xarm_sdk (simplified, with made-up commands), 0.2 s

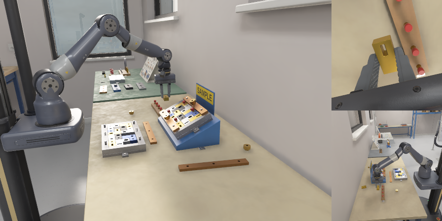R 622 177 89, 1 1 -100, -100 8 -1, 27. Base. Camera 296 -1137 457, 23 92 -32, 97 -25 -3
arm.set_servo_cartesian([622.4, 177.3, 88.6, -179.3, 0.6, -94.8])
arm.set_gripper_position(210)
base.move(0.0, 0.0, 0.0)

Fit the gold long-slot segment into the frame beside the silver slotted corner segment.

arm.set_servo_cartesian([573.4, 127.3, 93.3, -179.7, 0.3, -82.5])
arm.set_gripper_position(0)
base.move(0.0, 0.2, 0.0)
